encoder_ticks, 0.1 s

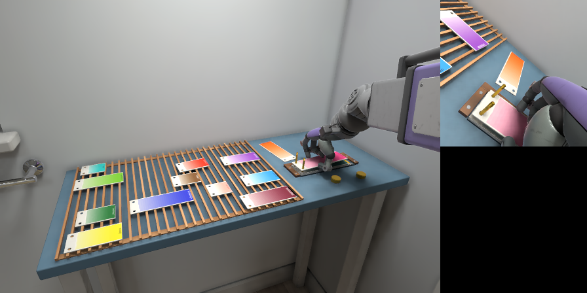R joints 27 73 108 25 -42 -42, 661 -238 17, 0 0 -100, 100 1 0, 19, tips 17 21 105, 17 75 105, 7 35 82, -9 30 75, -18 31 67. Torso joints 692. Base. Camera 142 208 396, 84 -29 -45, -33 -95 -1
2356,2876,108,2334,1571,1570,19,17,21,105,17,75,105,7,35,82,-9,30,75,-18,31,67,692,0,0,2048

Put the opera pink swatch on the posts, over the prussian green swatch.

2356,2869,109,2338,1577,1566,17,17,23,104,17,74,105,7,35,83,-9,30,73,-17,31,67,692,0,0,2048
